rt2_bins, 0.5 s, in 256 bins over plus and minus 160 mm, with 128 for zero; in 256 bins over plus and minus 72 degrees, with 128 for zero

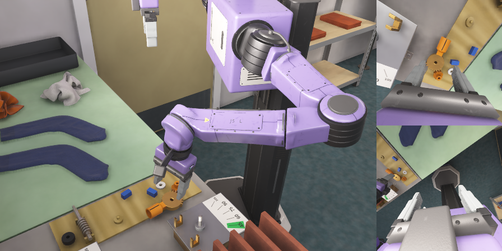R 352 70 364, 0 0 -100, 0 -100 0, 94. L 348 403 79, 15 -8 -99, 69 -71 16, 66. Base. Camera 419 1063 749, -15 -80 -58, -98 18 0

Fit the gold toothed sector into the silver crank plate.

0 128 128 128 128 128 128 0 128 127 121 128 126 111 76 128 128 128
